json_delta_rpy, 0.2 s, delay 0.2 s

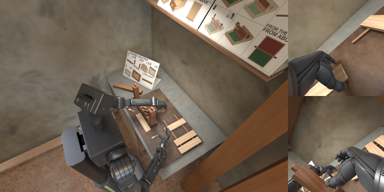R 432 2 182, 13 99 1, 99 -13 2, 62, tips 12 2 104, 18 76 106, 3 76 105, -11 77 102, -23 75 92. L 587 235 40, 0 1 -100, -100 -8 0, 42, tips 13 -2 105, 13 -77 105, 5 -37 63, -8 -34 56, -18 -33 50. Base. Camera 112 -436 1278, 25 57 -78, 88 -46 -5

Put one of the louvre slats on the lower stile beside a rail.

{"right": {"grip": 0.76}, "left": {"grip": 0.51}}
